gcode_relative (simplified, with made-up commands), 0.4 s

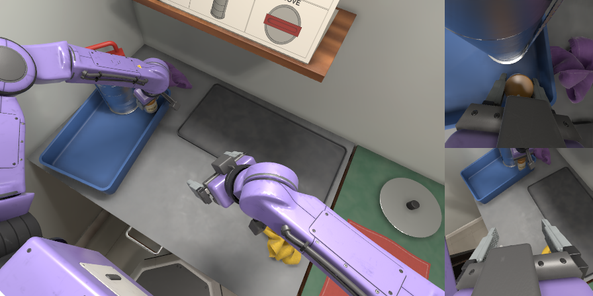R 394 36 266, 17 59 -79, 96 -28 0, 94. L 558 412 59, 7 42 -91, 99 -16 0, 51. Base. Camera 219 -79 798, 40 22 -89, 55 -84 4

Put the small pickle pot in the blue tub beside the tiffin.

T2 G91 G1 X-0.2 Y0.0 Z-3.8 A0.0 B0.0 C0.0 S41.2
